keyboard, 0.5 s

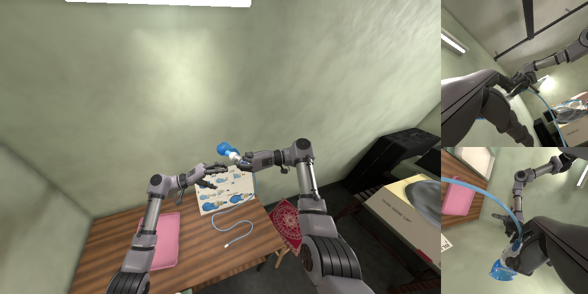R 92 459 462, -69 32 65, -70 -5 -71, 27, tips 15 29 124, 23 72 125, 5 71 125, -12 43 56, -28 40 51. L -5 510 402, 90 41 14, -39 91 -15, 96, tips 15 12 123, 26 -106 124, 5 -106 125, -11 -40 66, -27 -38 59. Base. Head 6 40. Camera 1028, 0 64 77, 100 0 0

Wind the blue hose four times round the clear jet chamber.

R> d2 r22 w7 k18 e10 l11 x15 L> d12 f72 s21 k30 q1 j5
